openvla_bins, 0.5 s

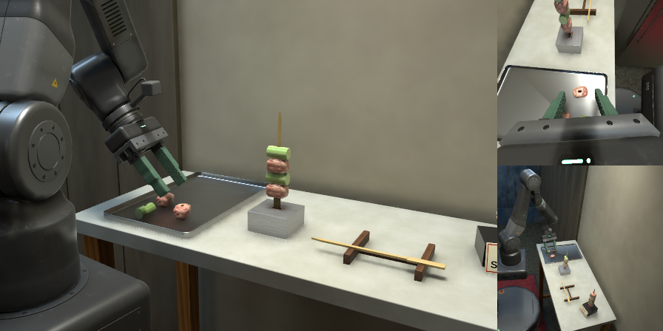R -137 31 871, 59 80 2, -32 25 -91, 56. Camera 332, 0 -96 -27

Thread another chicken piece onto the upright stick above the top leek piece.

139 148 131 129 117 124 124
